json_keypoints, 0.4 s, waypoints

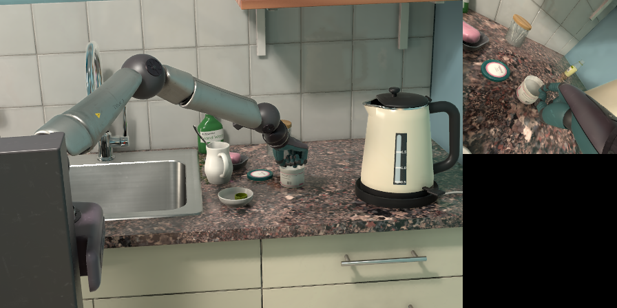R 569 -573 242, 8 -7 -99, 74 -66 11, 0, tips 33 78 94, 29 110 122, 5 40 64, -10 37 59, -22 38 55. Camera -1260 -211 920, 94 -11 -31, -13 -99 -3
{"arm": {"points": [558.5, -565.1, 361.7, 561.1, -566.7, 241.3, 575.9, -580.0, 243.5], "thumb": [32.9, 78.0, 94.4], "index": [29.2, 110.0, 121.5], "middle": [5.3, 40.4, 64.2], "ring": [-9.6, 37.4, 58.6], "little": [-21.9, 37.7, 54.8]}}

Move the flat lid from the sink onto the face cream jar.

{"arm": {"points": [627.8, -547.9, 387.8, 675.3, -557.4, 277.6, 685.3, -573.0, 285.0], "thumb": [32.9, 77.9, 94.3], "index": [29.2, 110.7, 121.2], "middle": [5.3, 40.0, 64.4], "ring": [-9.6, 37.4, 58.5], "little": [-21.6, 37.2, 55.1]}}
